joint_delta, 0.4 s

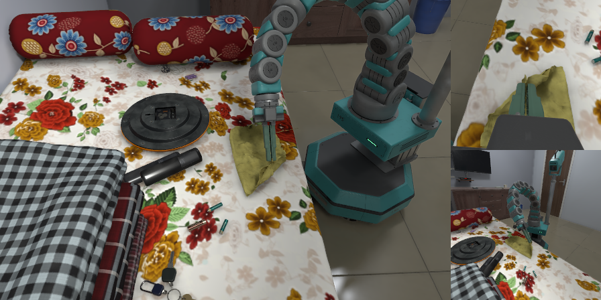R joints -7 6 24 26 -5 14 -79, 593 105 68, 26 62 -74, 92 -39 0, 2. Torso joints 210. Camera 1035 641 771, -35 -62 -70, -87 49 -1

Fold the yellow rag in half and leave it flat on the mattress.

R492500481499507500520498
